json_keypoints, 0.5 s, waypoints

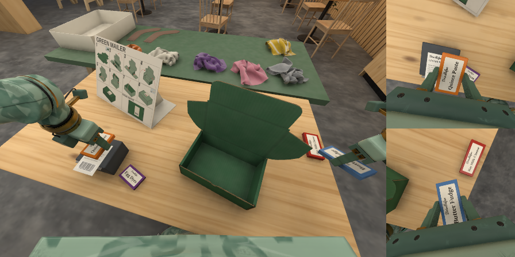R 332 -434 157, 10 0 -99, 29 -96 3, 49. L 388 302 147, 12 1 -99, -29 -96 -4, 54. Base. Head 0 53. Camera 166 0 528, 59 0 -80, 0 -100 0
{"right": {"points": [319.1, -433.7, 276.5, 321.6, -400.9, 156.1, 341.7, -466.9, 158.3]}, "left": {"points": [373.3, 300.6, 266.4, 377.5, 266.1, 145.7, 398.6, 337.0, 148.9]}, "base": [0.0, 0.0, 0.000], "head": [0.000, 0.932]}

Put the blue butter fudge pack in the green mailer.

{"right": {"points": [317.2, -434.2, 277.3, 322.2, -407.8, 157.1, 338.4, -460.8, 158.9]}, "left": {"points": [370.6, 301.0, 267.4, 377.7, 272.5, 147.2, 395.0, 330.5, 149.7]}, "base": [-60.4, 15.7, -0.198], "head": [-0.003, 0.930]}
